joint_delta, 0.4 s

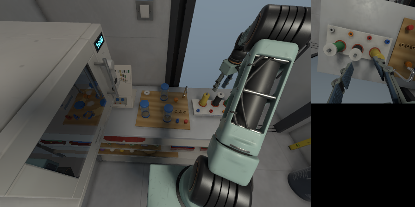R joints 21 45 -4 78 3 57 -52, 576 -229 198, 0 0 -100, -46 89 0, 60. Torso joints 392. Base. Camera -6 139 760, 61 3 -79, 5 -100 0

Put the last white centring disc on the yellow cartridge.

R402479506527494496605500 B500500500
